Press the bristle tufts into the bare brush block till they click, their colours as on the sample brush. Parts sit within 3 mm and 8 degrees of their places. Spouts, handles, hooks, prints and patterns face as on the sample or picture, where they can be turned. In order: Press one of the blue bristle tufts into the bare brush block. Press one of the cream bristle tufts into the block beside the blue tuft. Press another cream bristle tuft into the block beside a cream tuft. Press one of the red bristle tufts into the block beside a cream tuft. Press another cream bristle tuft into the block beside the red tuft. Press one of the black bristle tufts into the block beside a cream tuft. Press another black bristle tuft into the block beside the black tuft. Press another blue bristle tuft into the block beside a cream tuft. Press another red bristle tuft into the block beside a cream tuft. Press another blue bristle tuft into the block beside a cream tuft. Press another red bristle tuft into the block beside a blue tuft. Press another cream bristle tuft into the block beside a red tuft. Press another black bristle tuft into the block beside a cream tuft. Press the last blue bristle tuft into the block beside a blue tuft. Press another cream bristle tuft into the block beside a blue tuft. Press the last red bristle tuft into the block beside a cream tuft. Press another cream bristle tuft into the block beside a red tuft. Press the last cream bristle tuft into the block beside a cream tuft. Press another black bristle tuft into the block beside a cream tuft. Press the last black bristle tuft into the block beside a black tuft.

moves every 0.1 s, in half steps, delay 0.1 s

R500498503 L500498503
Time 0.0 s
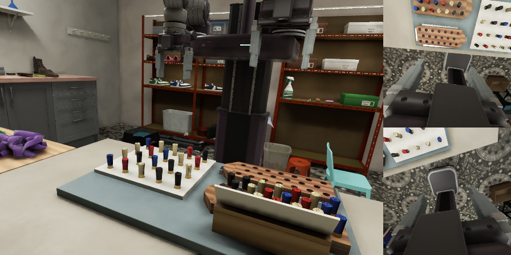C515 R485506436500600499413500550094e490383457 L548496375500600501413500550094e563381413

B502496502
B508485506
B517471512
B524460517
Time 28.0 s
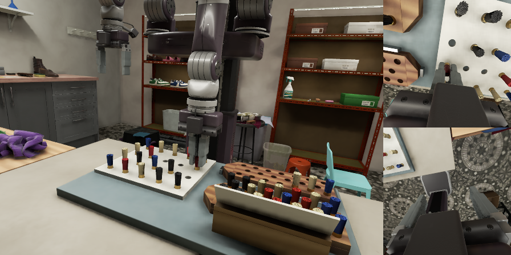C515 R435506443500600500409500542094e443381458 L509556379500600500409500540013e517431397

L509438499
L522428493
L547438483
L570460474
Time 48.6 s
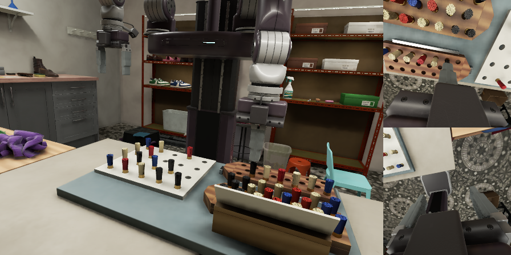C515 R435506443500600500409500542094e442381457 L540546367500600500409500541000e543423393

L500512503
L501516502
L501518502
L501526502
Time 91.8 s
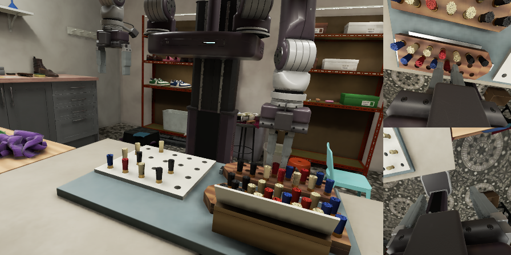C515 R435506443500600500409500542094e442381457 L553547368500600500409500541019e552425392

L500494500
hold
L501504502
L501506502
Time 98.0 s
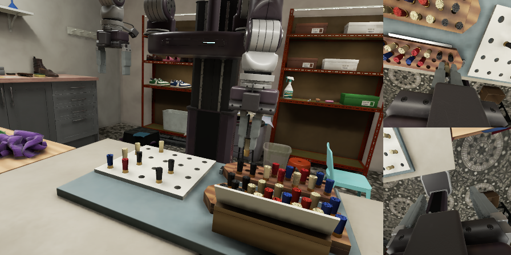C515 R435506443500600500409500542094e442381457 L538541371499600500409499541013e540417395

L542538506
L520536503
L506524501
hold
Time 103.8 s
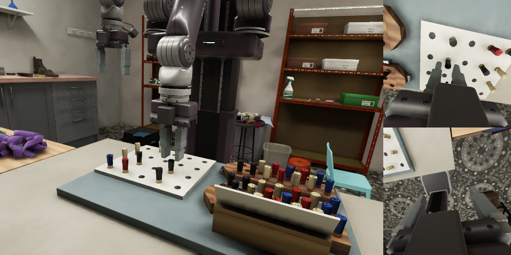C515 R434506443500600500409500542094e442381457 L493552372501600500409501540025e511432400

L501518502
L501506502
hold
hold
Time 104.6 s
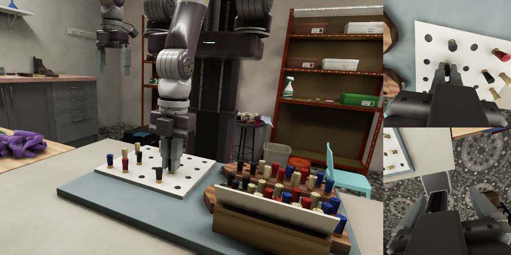C515 R435506443500600500409500542094e442381457 L493557372500600500409500541013e510437400

L501496502
L501480502
L503458500
L511436502
L525426504
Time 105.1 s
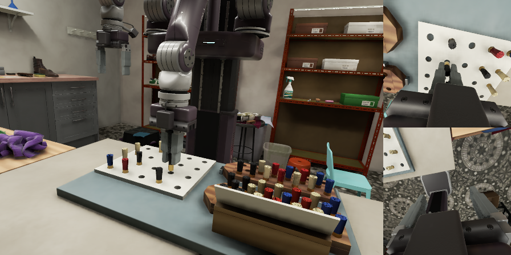C515 R434506443500600500409500542094e442381457 L493551372500600500409500541013e511433400

L548438505
L571458505
L588480505
L596494506
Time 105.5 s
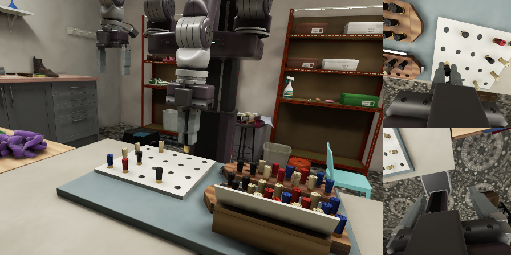C515 R434506443500600500409500542094e442381457 L504540372500600500409500541013e517420401

L598500505
L599500507
L599502507
L596506506
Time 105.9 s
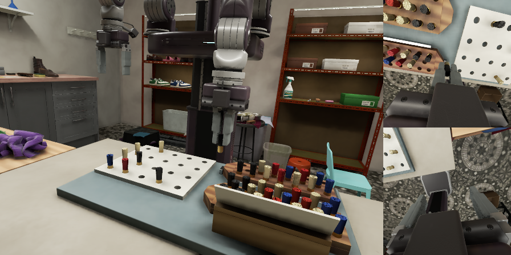C515 R435506443500600500409500542094e442381457 L524540374499600500409499541013e529417398

L578520505
L558532505
L534538502
L516536501
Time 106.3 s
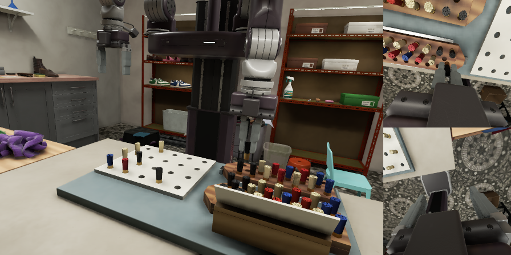C515 R435506443500600500409500542094e442381457 L538545374500600501409499541013e540419395

L504522502
hold
hold
L500500503
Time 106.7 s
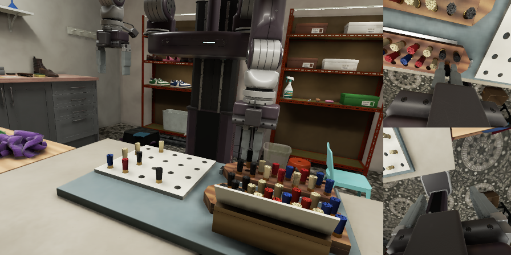C515 R435506443500600500409500542094e442381457 L539549374500600500409500541013e541424394

L500504503
L500510503
L500514503
L501514502
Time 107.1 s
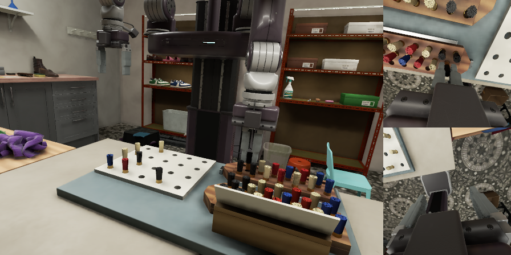C515 R435506443500600500409500542094e442381457 L539551375500600500409500541013e541425394

L501512502
L500510503
L500506503
hold
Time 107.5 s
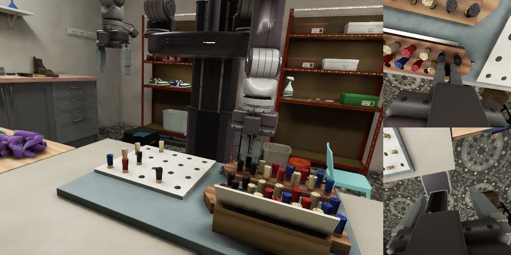C515 R435506443500600500409500542094e442381457 L539553375500600500409500541013e541428393

hold
L501500502500500500510
L501500502500500500506
L501496502
L500470503
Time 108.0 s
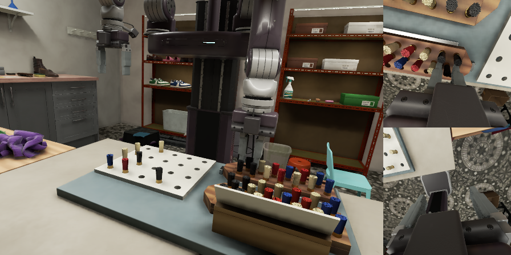C515 R435506443500600500409500542094e442381457 L539553375500600500409500541019e541428393

L500446503
L498454501
L501480502500500500481
hold
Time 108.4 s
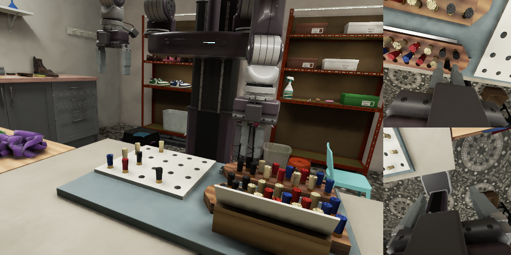C515 R435506443500600500409500542094e442381457 L539546374500600500409500541019e541421395

L500502500
L498504501
L500506503
L501510502
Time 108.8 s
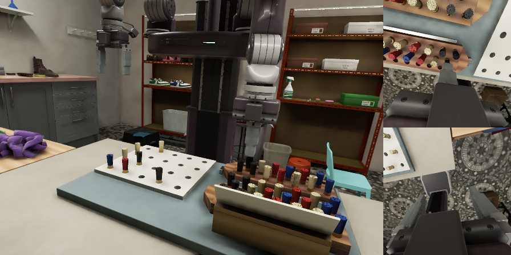C515 R435506443500600500409500542094e442381457 L539546374500600500409500541000e541421395

L501514502
L501516502
L500520503
L500526503
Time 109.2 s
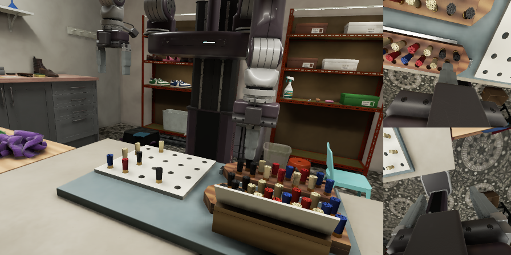C515 R435506444500600500409500542094e442381457 L539548374500600500409500541000e541423394

L501530502
L501532502
hold
hold
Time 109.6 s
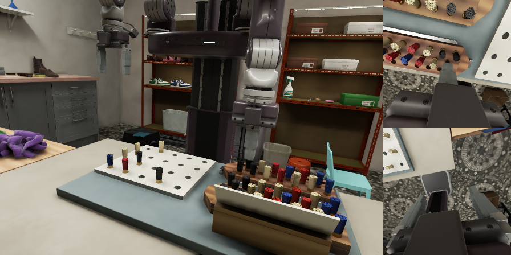C515 R434506444500600499409500542094e442381457 L539548374500600499409500540000e541424394

L502502503
L500476503
L488466501
L472468503
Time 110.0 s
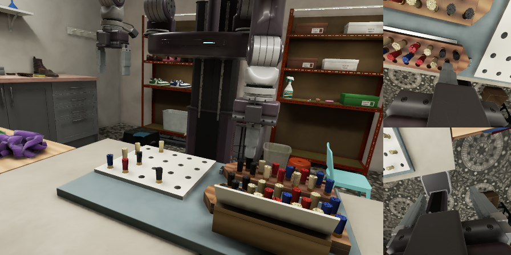C515 R435506443500600500409500542094e442381457 L539546374500600500409500541000e541422394

L446480507
L416488504500500500525
L396494500
L386498500
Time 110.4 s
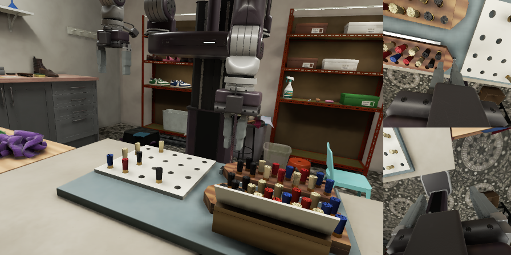C515 R435506444500600500409500542094e442381457 L526542374501600500409501541025e534419397

L382498502
L381498503
L381498503
L381498503
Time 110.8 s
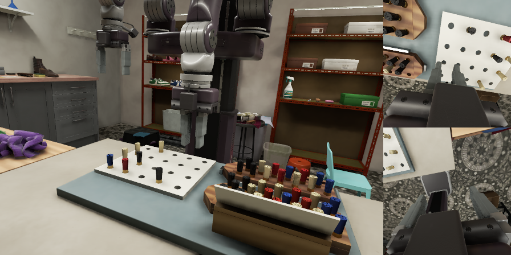C515 R435506443500600500409500542094e442381457 L502543374501600500409501541025e518421401

L381498503
L381498500
L381500500
L384506501
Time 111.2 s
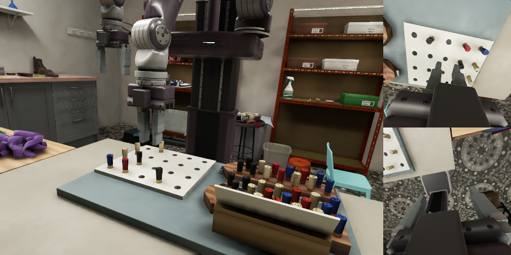C515 R434506443500600500409500542094e442381457 L477543374501600500409501541025e504427405

L402518502
L422532502
L451544501
L474550499500500503500
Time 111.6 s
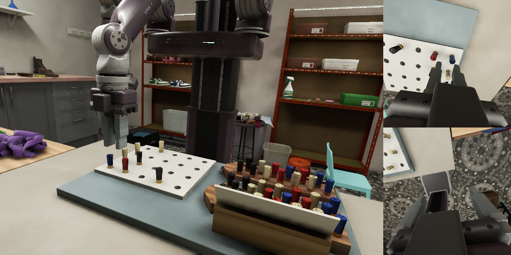C515 R434506443500600500409500542094e442381457 L458548374501600500409501541025e495439409

L492546499
L499536498
L503520500
hold
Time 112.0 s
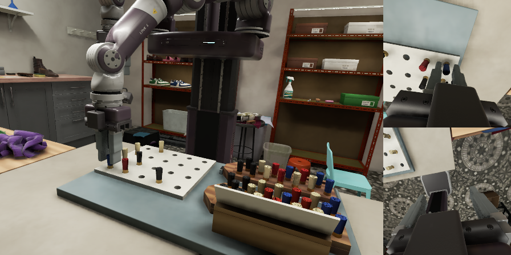C515 R434506443500600500409500542094e442381457 L456556374501600500409501541025e494452410

hold
hold
L503498500500500500475
hold
hold
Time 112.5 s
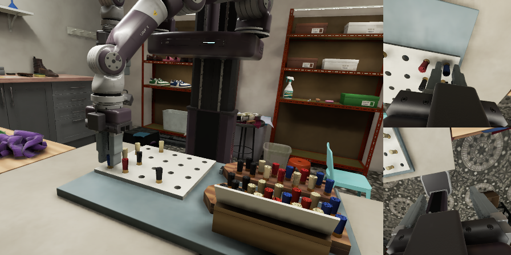C515 R434506443500600500409500542094e442381457 L456557374500600500409500541018e494452410

hold
L501496502
L501480502
L504458502
L513434501
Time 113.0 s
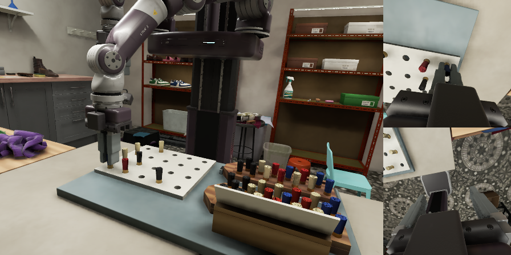C515 R434506443500600500409500542094e442381457 L456556374501600500409500541013e494451410

L530424500
L558436497
L585458495
L604480493
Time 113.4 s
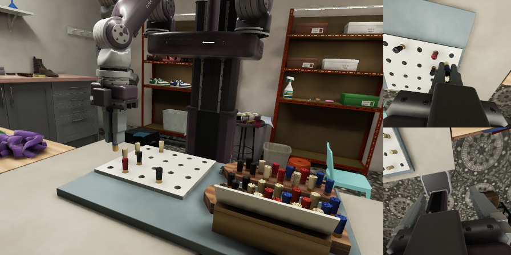C515 R434506443500600500409500542094e442381457 L462542374500600499409500541013e496434409

L612492490
L615500490
L616500492
L616500492
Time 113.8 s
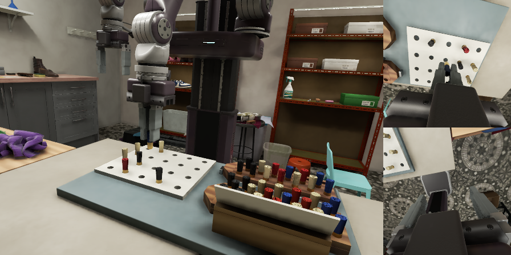C515 R435506443500600500409500542094e442381457 L483540372500600500409500541013e507424404

L615498490
L615498490
L615500490
L616500492499500498500
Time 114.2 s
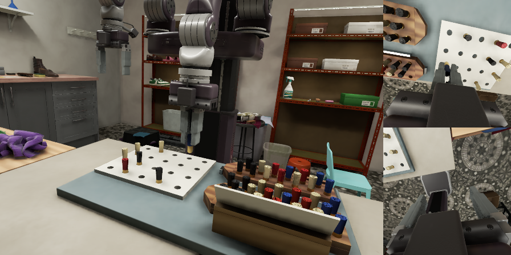C515 R435506443500600500409500542094e442381457 L506540370500600500409499541013e520420399

L615500490
L616498492
L615498490
L615498490
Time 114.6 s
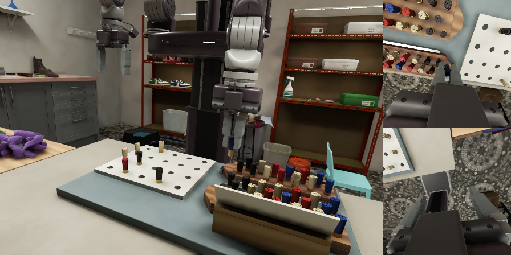C515 R435506443500600500409500542094e442381457 L529540368499600500409499541013e536418395

L613500492
L614500493
L616500492
L616502492
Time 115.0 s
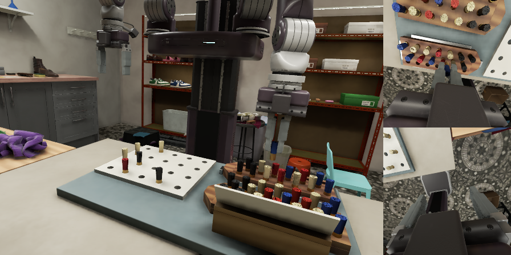C515 R435506443500600500409500542094e442381457 L552540366499600500409499541013e552418394

L610506491
L591518493
L566530496
L540538498
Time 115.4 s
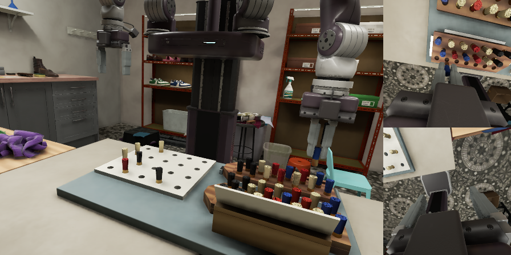C515 R435506443500600500409500542094e442381457 L574542364499600500409499541013e567421394

L519536499
L506522501
hold
hold
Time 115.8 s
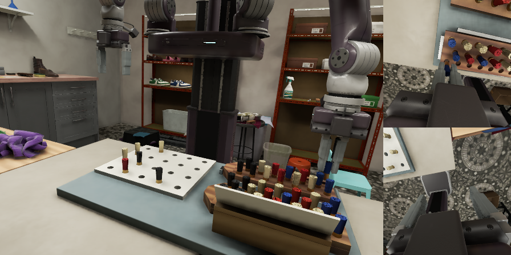C515 R435506443500600500409500542094e442381457 L579549364500600500409500541013e570428393

L500498503
L500500503
L500504503
L500510503
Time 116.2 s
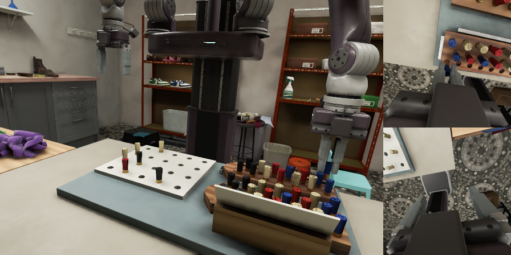C515 R435506443500600500409500542094e442381457 L579549364500600500409500541013e571428393

L500512503
L498514501
L498512501
L501510502
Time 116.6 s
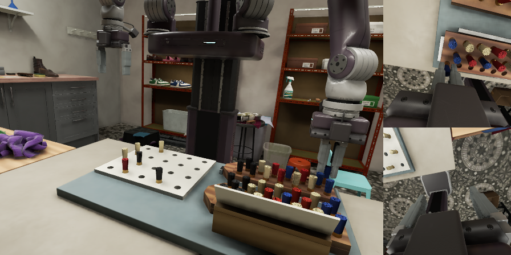C515 R435506443500600500409500542094e442381457 L579552364500600500409500541013e571430392

L501504502
L500502503
hold
hold
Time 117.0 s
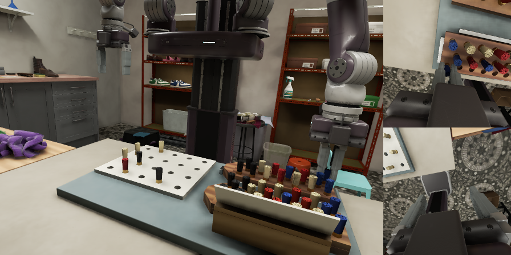C515 R435506443500600500409500542094e442381457 L579553364500600500409500541013e571432392

L501498502
hold
hold
hold
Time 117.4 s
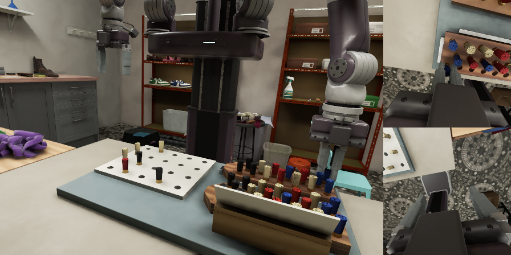C515 R435506443500600500409500542094e442381457 L579553364499600500409499541013e571432392

L500498503500500500500
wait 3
L500498503500500500510
L500498503500500500506
hold
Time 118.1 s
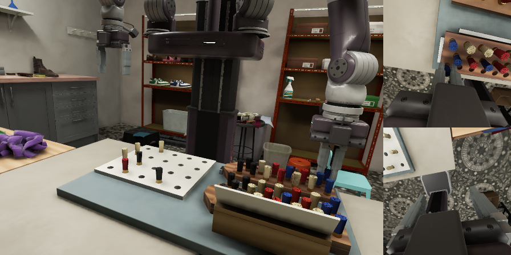C515 R435506443500600500409500542094e442381457 L579553364499600501409499541023e571432392

hold
L500492503
L500468503499500498500
L500450503
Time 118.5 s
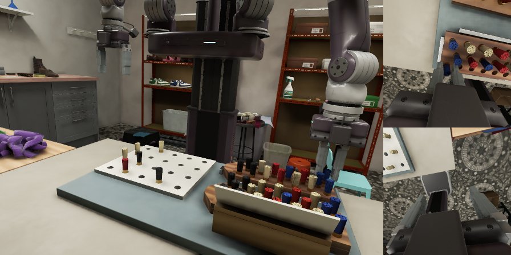C515 R435506443500600500409500542094e442381457 L579552364499600501409499541019e571432392

L498458501
L498482501500500500481
hold
L500502500
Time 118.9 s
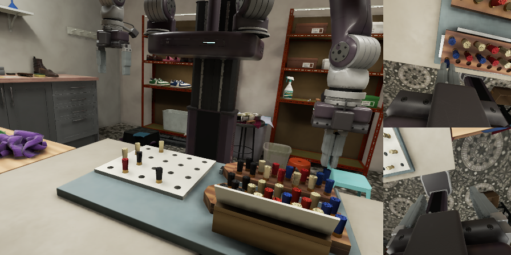C515 R435506443500600500409500542094e442381457 L579546364500600500409500541000e570425393

L500504503
L500506503
L500510503
L500514503
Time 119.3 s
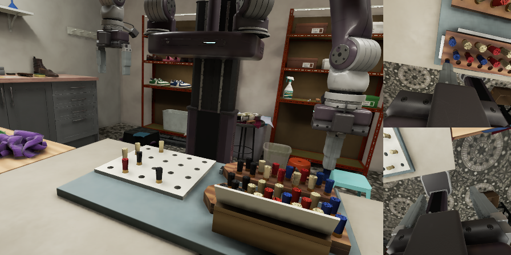C515 R435506443500600500409500542094e442381457 L579547364500600500409500541000e570426393

L500516503
L500520503
L500526503
L500530503
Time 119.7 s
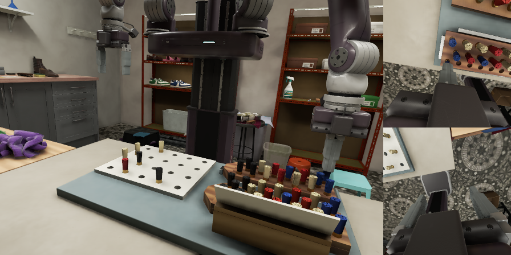C515 R434506444500600499409500542094e442381457 L579548364500600500409500541000e571428393

hold
hold
L500524503
L500500503
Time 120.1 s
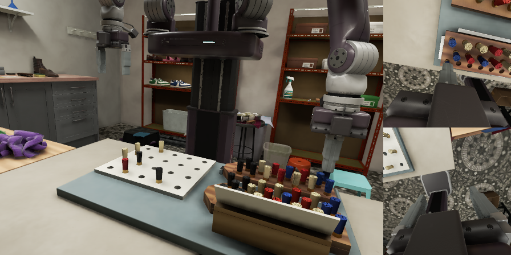C515 R434506444500600499409500542094e442381457 L579549364500600499409501541000e571428393

L498474504
L489464505
L475468513
L448480528
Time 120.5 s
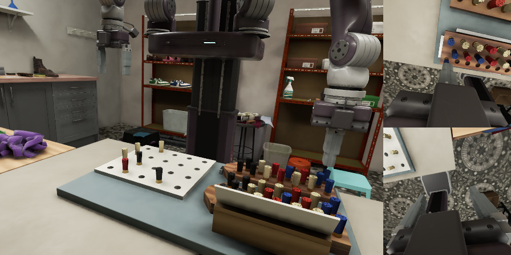C515 R435506443500600500409500542094e442381457 L578544364500600500409500541000e570424394

L424486536500500500525
L406494541
L398498543
L394500548
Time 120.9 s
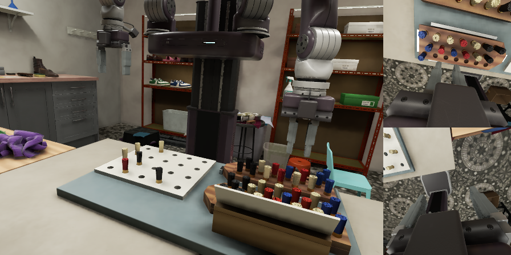C515 R435506443500600500409500542094e442381457 L562542371501600500409501541025e560419394

L392498549
L392498549
L392498549
L392500549
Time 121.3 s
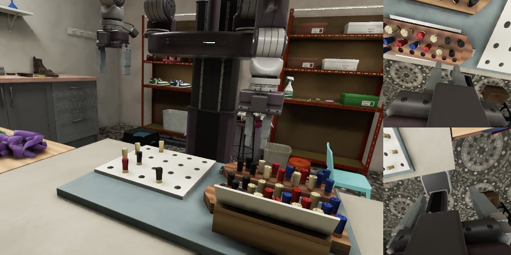C515 R435506443500600500409500542094e442381457 L540542380501600500409501541025e544416397

L393500546
L392500549
L392498549
L392498549500500503500
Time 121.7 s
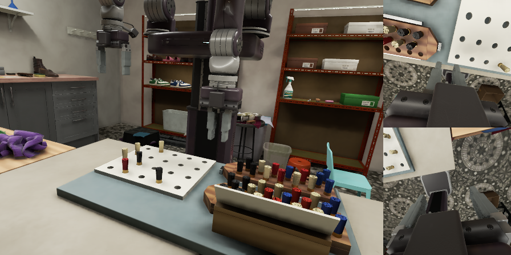C515 R435506443500600500409500542094e442381457 L518542390501600500409501541025e526416403

L392500549
L391502548
L394506545
L411518541
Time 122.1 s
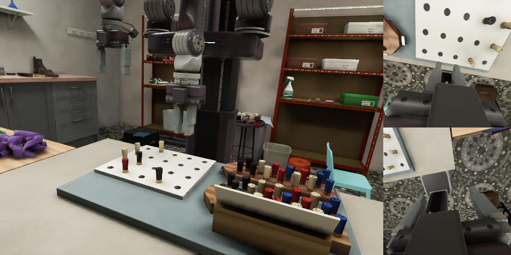C515 R434506443500600500409500542094e442381457 L496543399501600499409501541025e509417412

L429532532
L455544520
L477552512
L491546504
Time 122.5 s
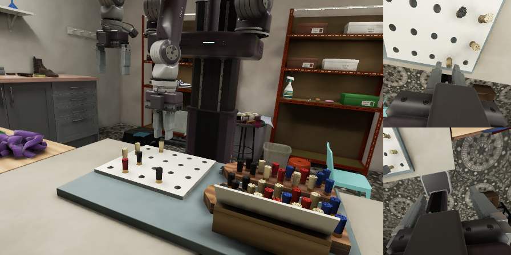C515 R434506443500600500409500542094e442381457 L483550405501600500409501541025e499424418

L498536501
L500518500
L501506502
hold
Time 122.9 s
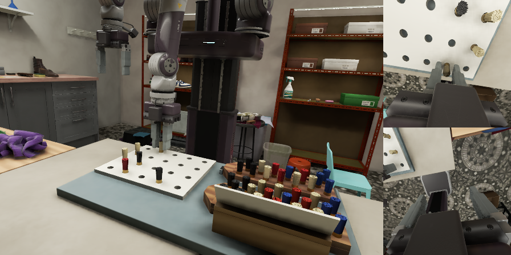C515 R434506443500600500409500542094e442381457 L482557405500600500409500541025e497431418

hold
L503498500500500500475
hold
hold
hold
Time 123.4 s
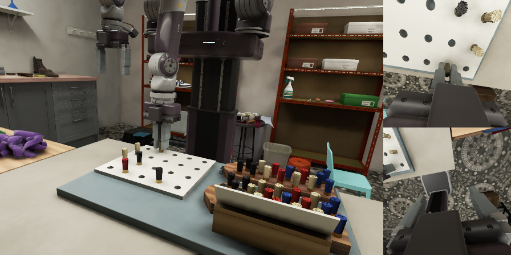C515 R434506443500600500409500542094e442381457 L483557405500600500409500541014e497431418

L501488502
L501470502
L507448500
L516430495
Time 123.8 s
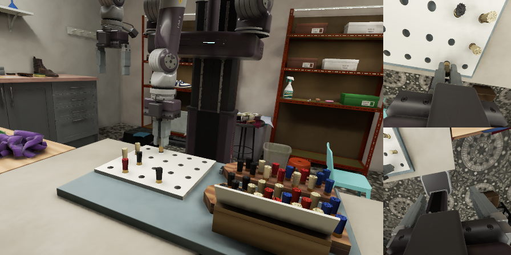C515 R434506443500600500409500542094e442381457 L483553405500600499409500541013e497429418

L538432487
L564450476
L586472465
L598488458
